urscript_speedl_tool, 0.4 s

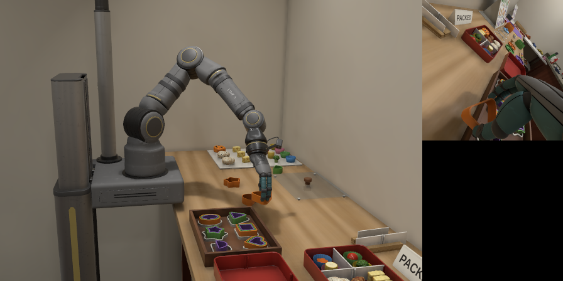R 156 451 1197, 1 100 0, 8 0 -100, 48, tips 12 6 105, 17 67 105, 3 67 106. Base. Camera 547, 0 24 97, 100 -1 0

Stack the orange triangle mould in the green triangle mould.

speedl(in_tool([-0.117, 0.017, 0.015, 0.00, 0.01, 0.67]), a=5)
rq_move(148)
set_thumb([0.000, 0.000, 0.000])
set_index([0.000, 0.000, 0.000])
set_middle([0.000, 0.000, 0.000])
set_base([0.000, 0.000, 0.000])
